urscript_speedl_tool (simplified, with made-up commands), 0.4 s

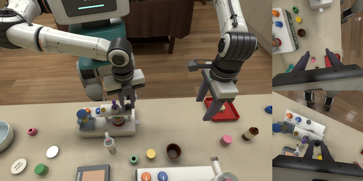R -53 500 349, 0 100 0, 96 0 28, 27. L 228 466 309, 0 100 0, -2 0 100, 72. Base. Camera 663, -3 76 65, 100 4 0

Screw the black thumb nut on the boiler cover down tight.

right: speedl(in_tool([0.000, -0.001, 0.000, 0.00, 0.00, 2.08]), a=5)
right: rq_move(221)
left: speedl(in_tool([0.000, 0.000, 0.000, 0.00, 0.00, 0.00]), a=5)
left: rq_move(111)
set_base([0.000, 0.000, 0.000])
